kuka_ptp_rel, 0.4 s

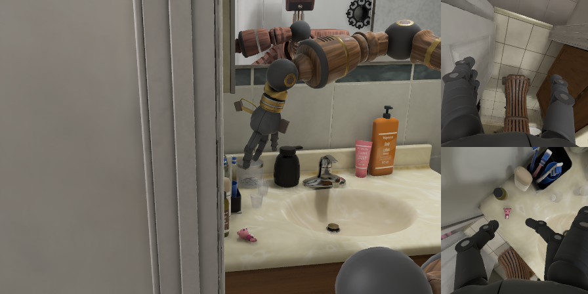R joints -12 107 95 -89 65 -37, 512 -633 220, 23 -21 -95, -69 -72 0, 47, tips 0 -38 145, 23 103 129, 0 27 147, -23 103 129. L joints 52 -16 62 -11 -114 98, 680 81 114, 0 0 -100, 0 -100 0, 126, tips 0 76 145, 23 -74 147, 0 -74 147, -23 -74 147. Torso joints 758. Camera 896 323 568, -28 -91 -29, -95 30 -1

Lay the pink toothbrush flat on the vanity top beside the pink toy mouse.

R: PTP_REL {A1 -3.77, A2 -1.15, A3 -14.77, A4 11.25, A5 -8.74, A6 -32.12}
R: GRIP(12.3)
R: SET_thumb({thumb_x 0.0, thumb_y 9.2, thumb_z -2.5})
R: SET_index({index_x 0.0, index_y -2.2, index_z 1.6})
R: SET_middle({middle_x 0.0, middle_y -14.5, middle_z -4.7})
R: SET_ring({ring_x 0.0, ring_y -2.2, ring_z 1.6})
L: PTP_REL {A1 0.06, A2 0.00, A3 -0.15, A4 0.01, A5 0.06, A6 0.03}
